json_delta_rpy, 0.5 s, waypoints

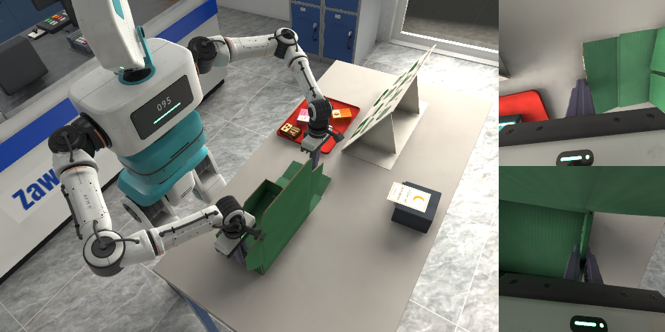R 441 -96 812, 0 -1 -100, 3 -100 1, 9. L 419 336 797, 0 -12 -99, 3 -99 12, 0. Base. Camera 868 -392 1818, -48 45 -75, 77 63 -12

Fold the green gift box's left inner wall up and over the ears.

{"right": {"position": {"x": -0.2, "y": 0.0, "z": 0.2}, "rotation": {"roll": -0.1, "pitch": 0.0, "yaw": 0.0}, "grip": 0.01}, "left": {"position": {"x": 0.9, "y": -21.9, "z": 36.8}, "rotation": {"roll": -16.5, "pitch": -1.0, "yaw": 0.2}, "grip": 0.31}, "base": {"forward": -0.1, "left": 0.0, "turn_left": 0.0}}
